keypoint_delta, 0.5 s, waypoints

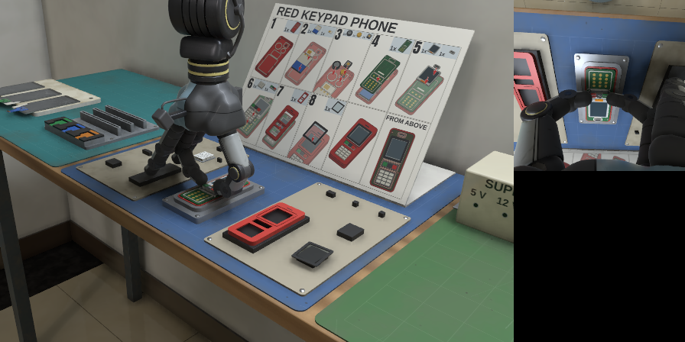R -64 373 759, 1 100 1, -73 0 68, 22, tips 0 -24 158, 30 115 165, 0 22 160, -30 118 163. Camera 398, 1 41 91, 100 -3 0

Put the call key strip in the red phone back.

R499490500505500497499500503t500499500i500501499m500501500r500500500
